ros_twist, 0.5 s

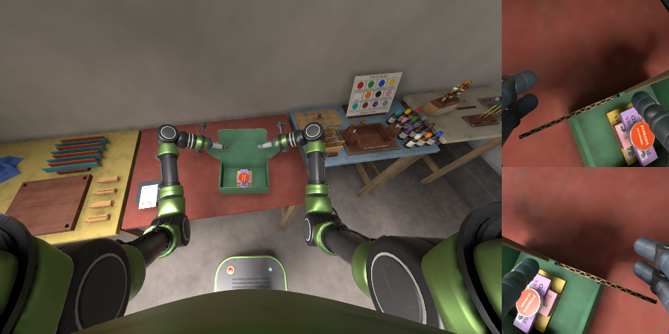R 650 -98 201, 52 41 -75, 44 -88 -17, 85, tips 0 -51 146, 12 51 147, -12 51 147. L 650 150 202, 52 -42 -74, -45 -88 17, 85, tips 0 51 146, 12 -51 147, -12 -51 147. Base. Camera 104 -1 881, 52 -1 -85, -2 -100 0

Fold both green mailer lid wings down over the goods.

right_twist: {linear: {x: -0.029, y: 0.000, z: 0.009}, angular: {x: 0.00, y: 0.13, z: -0.55}}
right_gripper: {position: 0.074}
right_thumb: {thumb_x: 0.000, thumb_y: 0.017, thumb_z: 0.000}
right_index: {index_x: 0.000, index_y: -0.012, index_z: 0.000}
right_middle: {middle_x: 0.000, middle_y: -0.011, middle_z: 0.000}
left_twist: {linear: {x: -0.030, y: 0.000, z: 0.009}, angular: {x: 0.00, y: 0.13, z: 0.55}}
left_gripper: {position: 0.075}
left_thumb: {thumb_x: 0.000, thumb_y: -0.013, thumb_z: 0.000}
left_index: {index_x: 0.000, index_y: 0.013, index_z: 0.000}
left_middle: {middle_x: 0.000, middle_y: 0.009, middle_z: 0.000}
cmd_vel: {linear: {x: 0.000, y: 0.000}, angular: {z: 0.000}}
